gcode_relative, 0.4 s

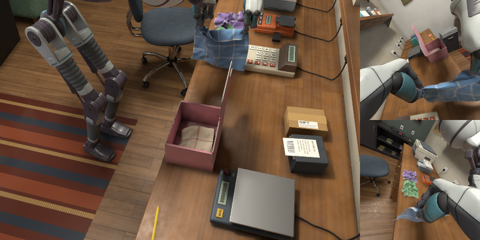R 585 100 983, 0 0 -100, 28 96 0, 0, tips 18 50 153, 31 62 155, 9 56 79. L 763 144 988, -3 -2 -100, -41 91 -1, 0, tips 23 -48 154, 27 -67 156, 9 -56 79. Base. Camera 1004 -1024 1743, -28 60 -75, 91 42 0

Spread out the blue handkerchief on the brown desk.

T1 G91 G1 X-1.2 Y1.3 Z28.1 A0.0 B0.3 C-2.9 S0.0
T2 G91 G1 X4.4 Y1.0 Z28.5 A0.0 B-0.1 C-0.5 S0.0
